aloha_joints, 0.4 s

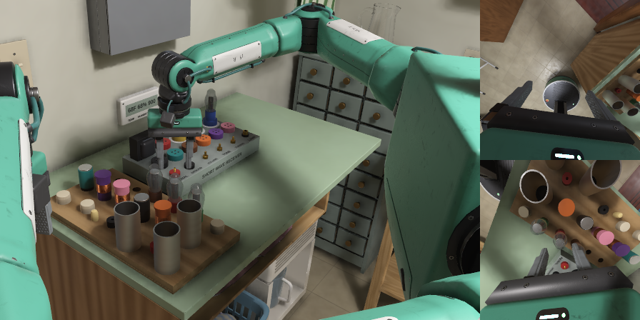R joints 96 61 -103 108 -89 82 -60, 549 -334 1049, 0 0 -100, 96 29 0, 49. L joints 92 31 -80 91 -88 101 -120, 622 135 1165, 0 0 -100, 0 -100 0, 110. Torso joints 730. Base. Camera 310 555 1572, 9 -87 -49, -99 -14 6
[1.600, 0.546, -1.399, 1.592, -1.542, 1.758, -2.091, 1.00, 1.681, 1.056, -1.798, 1.884, -1.557, 1.428, -1.048, 0.44, 0.730, 0.000, 0.000, 0.000]

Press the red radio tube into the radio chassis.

[1.600, 0.546, -1.399, 1.591, -1.542, 1.758, -2.092, 1.00, 1.674, 1.057, -1.800, 1.884, -1.563, 1.421, -1.051, 0.44, 0.730, 0.000, 0.000, 0.000]
